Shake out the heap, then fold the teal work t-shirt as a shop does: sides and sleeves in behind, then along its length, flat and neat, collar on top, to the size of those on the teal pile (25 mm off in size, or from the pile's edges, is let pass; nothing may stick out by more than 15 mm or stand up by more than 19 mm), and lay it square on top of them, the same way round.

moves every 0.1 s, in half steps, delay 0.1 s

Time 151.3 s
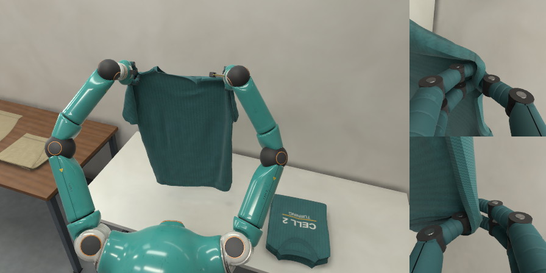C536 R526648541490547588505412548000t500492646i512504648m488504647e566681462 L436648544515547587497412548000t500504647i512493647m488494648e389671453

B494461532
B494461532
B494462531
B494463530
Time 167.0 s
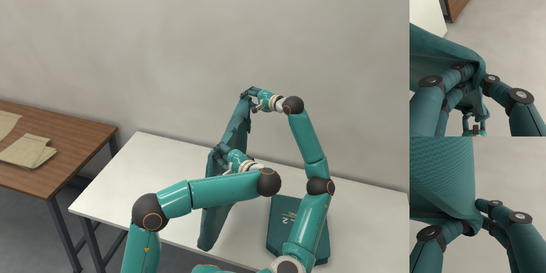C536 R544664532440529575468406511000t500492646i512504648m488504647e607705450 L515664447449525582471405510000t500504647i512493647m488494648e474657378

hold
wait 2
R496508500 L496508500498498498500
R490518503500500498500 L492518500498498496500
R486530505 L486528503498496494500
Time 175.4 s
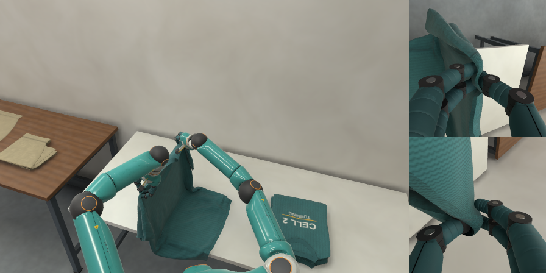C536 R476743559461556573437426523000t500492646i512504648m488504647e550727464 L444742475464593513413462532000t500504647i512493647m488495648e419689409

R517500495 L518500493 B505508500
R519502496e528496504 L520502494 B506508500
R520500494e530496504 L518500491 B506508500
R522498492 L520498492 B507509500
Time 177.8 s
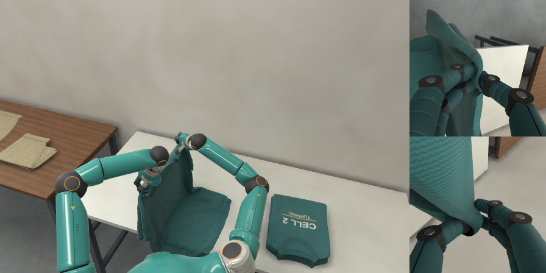C536 R476743559461556573437426524000t500492646i512504648m488504647e557731474 L444742475464593513413462532000t500504647i512493647m488495648e404684425

R533500488 L533500488 B511514499
R533500490 L533500488 B510514499
R533500490 L533500488 B510514500
R533498488 L531498486 B510514500
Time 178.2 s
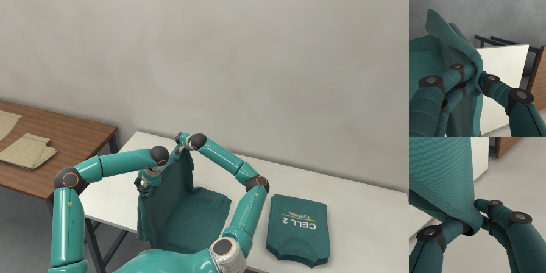C536 R476743559461556573437426524000t500492646i512504648m488504647e558730473 L444742475465593513413462532000t500504647i512493647m488495648e402683428

R533500488 L531500488 B510514500
R533502490 L531500490 B510514500
R531500490 L531500488 B510513500
R531500490 L531500488 B510513500
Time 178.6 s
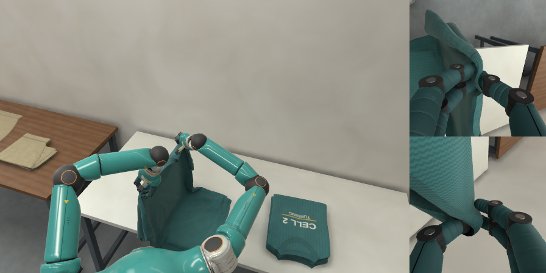C536 R476743559461556573437426524000t500492646i512504648m488504647e557730473 L444742475465593513413462532000t500504647i512493647m488495648e400683431

R531498490 L531500488 B510513500
R531500490 L529500489 B509513500
R529500489 L529500489 B509512500
R529500489 L529500489 B509512500
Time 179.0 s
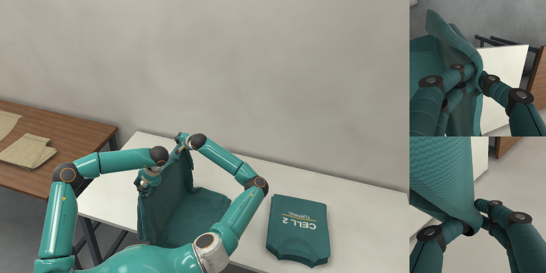C536 R476743559461556573438426524000t500492646i512504648m488504647e556729471 L444742475465593513413462532000t500504647i512493647m488495648e398683434

R526500491 L529500489 B509512500
R526502493 L526500491 B508512500
R524500491 L524498491 B508511500
R524500491 L525498489 B508510500
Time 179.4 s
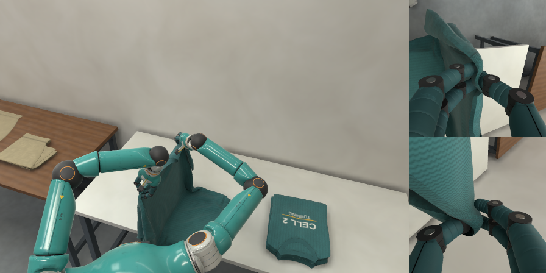C536 R476743559461556573438426524000t500492646i512504648m488504647e555728470 L444742475464593513413462532000t500504647i512493647m488495648e397683436

R526498493 L524500491 B508510500
R524500493 L522502492 B507510500
R520500492 L520500492 B507509500
R518500493 L520500492 B506509500
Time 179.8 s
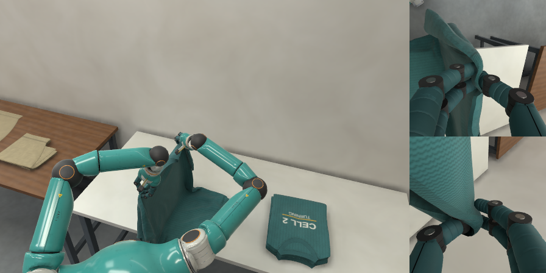C536 R476743559461556573438426524000t500492646i512504648m488504647e554727468 L444742476464593513413462532000t500504647i512493647m488495648e397683437

R520500494500500498500 L520500494 B506508500
R518502493 L518500493 B506508500
R517500495 L518498493 B505507500
R515500497 L515500495 B505507500
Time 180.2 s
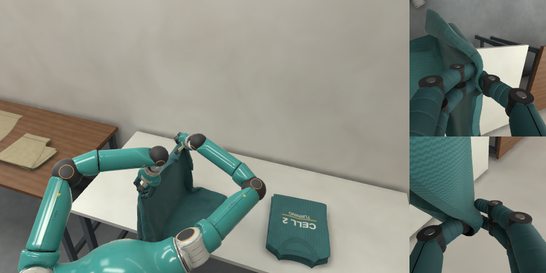C536 R476743559461556573437426524000t500492646i512504648m488504647e553726467 L444742476464593513413462532000t500504647i512493647m488495648e396683438

R515498495 L514500493 B505506500
R513500495 L513500495 B504505500
R511502496 L511500496 B503505500
R511500496 L511500496 B503505500
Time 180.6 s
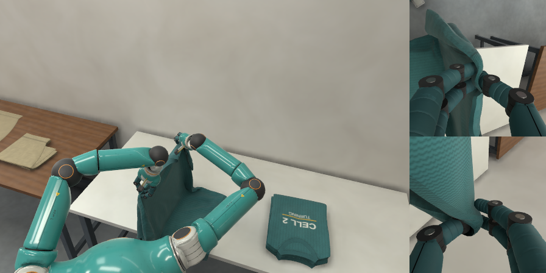C536 R476743559461556573437426524000t500492646i512504648m488503647e552726465 L444742476465593513413462532000t500504647i512493647m488495648e396683439

R509498498 L509498496 B503504500
R506498499 L507500497 B503503500
R506500499 L507502497
R504500499 L505500497 B501502500
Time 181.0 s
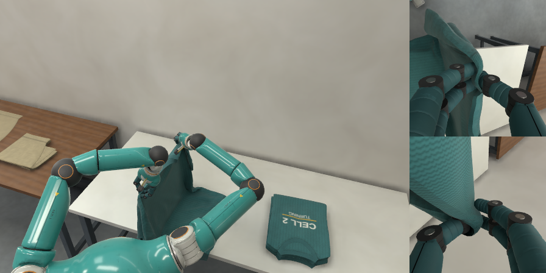C536 R476742559461556573437426524000t500492646i512504648m488503647e551725465 L444742476465593513413462532000t500504647i512493647m488495648e395684440

R504500499
hold
R500500500 L500500500
hold
